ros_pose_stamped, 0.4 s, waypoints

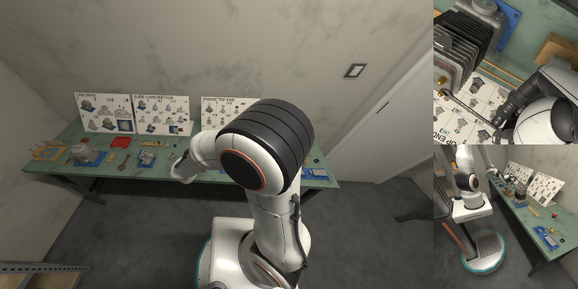R 559 242 1050, 98 -15 13, 13 2 -99, 0, tips 22 54 178, 34 75 179, 9 75 179, -14 60 83, -30 58 76. Base. Head 3 49. Camera 18 162 1632, 65 3 -76, 5 -100 0
pose: {position: {x: 0.5591, y: 0.2422, z: 1.0503}, orientation: {x: -0.419, y: 0.509, z: -0.561, w: 0.500}}
gripper: {position: 0.0000}
thumb: {thumb_x: 0.0221, thumb_y: 0.0538, thumb_z: 0.1775}
index: {index_x: 0.0344, index_y: 0.0752, index_z: 0.1787}
middle: {middle_x: 0.0093, middle_y: 0.0747, middle_z: 0.1789}
ring: {ring_x: -0.0142, ring_y: 0.0597, ring_z: 0.0831}
little: {little_x: -0.0303, little_y: 0.0578, little_z: 0.0757}
base: {forward: 0.0000, left: 0.0000, turn_left: 0.000}
head: {pan: 0.054, tilt: 0.863}

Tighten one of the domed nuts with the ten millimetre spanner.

pose: {position: {x: 0.5589, y: 0.2435, z: 1.0463}, orientation: {x: -0.415, y: 0.507, z: -0.586, w: 0.478}}
thumb: {thumb_x: 0.0222, thumb_y: 0.0616, thumb_z: 0.1752}
index: {index_x: 0.0336, index_y: 0.0714, index_z: 0.1775}
middle: {middle_x: 0.0088, middle_y: 0.0689, middle_z: 0.1761}
ring: {ring_x: -0.0142, ring_y: 0.0597, ring_z: 0.0841}
little: {little_x: -0.0297, little_y: 0.0578, little_z: 0.0760}
base: {forward: 0.0002, left: -0.0003, turn_left: 0.000}
head: {pan: 0.072, tilt: 0.865}
